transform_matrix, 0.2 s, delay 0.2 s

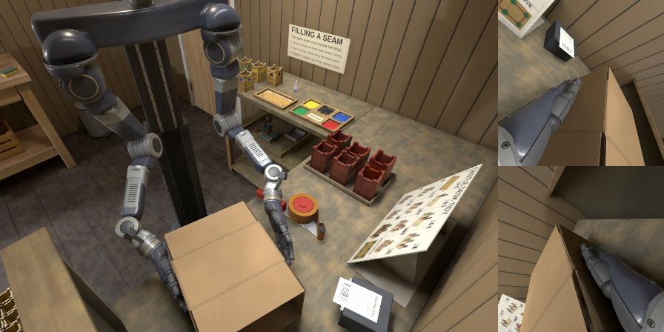R 514 -119 129, 46 89 -7, 79 -45 -41, 29, tips 55 104 74, 26 143 97, 4 153 102, -18 145 97, -40 123 85. L 526 83 130, 35 -93 -7, -84 -35 41, 28, tips 55 -104 74, 27 -144 96, 4 -150 107, -18 -145 98, -40 -122 86. Base. Camera 925 -156 862, -65 34 -67, 49 87 -3
right matrix: 0.398 0.794 0.459 0.514 -0.130 -0.447 0.885 -0.119 0.908 -0.412 -0.074 0.129; gripper: 0.029; thumb: 0.055 0.104 0.074; index: 0.026 0.143 0.097; middle: 0.004 0.153 0.102; ring: -0.018 0.145 0.097; little: -0.040 0.123 0.085
left matrix: 0.409 -0.842 0.352 0.526 0.085 -0.349 -0.933 0.083 0.909 0.411 -0.071 0.130; gripper: 0.028; thumb: 0.055 -0.104 0.074; index: 0.027 -0.144 0.096; middle: 0.004 -0.150 0.107; ring: -0.018 -0.145 0.098; little: -0.040 -0.122 0.086
base: 0.000 0.000 0.000

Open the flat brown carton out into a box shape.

right matrix: 0.205 0.860 0.468 0.507 -0.120 -0.452 0.884 -0.118 0.971 -0.237 0.011 0.120; middle: 0.004 0.153 0.101
left matrix: 0.210 -0.909 0.360 0.520 0.096 -0.347 -0.933 0.084 0.973 0.230 0.014 0.120; index: 0.027 -0.143 0.097; middle: 0.004 -0.153 0.102; little: -0.040 -0.124 0.084
